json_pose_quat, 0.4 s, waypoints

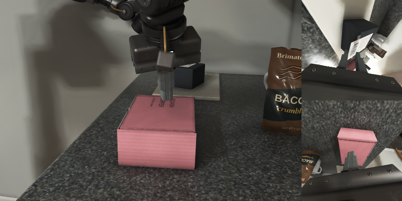R 684 -324 161, 6 42 -91, -97 -18 -15, 0. L 711 324 97, 45 -66 -61, 56 -33 76, 21. Base. Camera 655 -899 333, 0 95 -31, 100 0 0
{"right": {"position": [0.684, -0.324, 0.161], "rotation": [0.186, -0.760, 0.613, 0.112], "gripper": 0.000}, "left": {"position": [0.711, 0.324, 0.097], "rotation": [0.436, 0.812, 0.382, 0.069], "gripper": 0.021}, "base": [0.000, 0.000, 0.000]}

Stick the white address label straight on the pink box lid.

{"right": {"position": [0.684, -0.325, 0.161]}, "left": {"position": [0.713, 0.322, 0.114], "rotation": [0.438, 0.812, 0.380, 0.072], "gripper": 0.013}, "base": [0.000, 0.000, -0.001]}
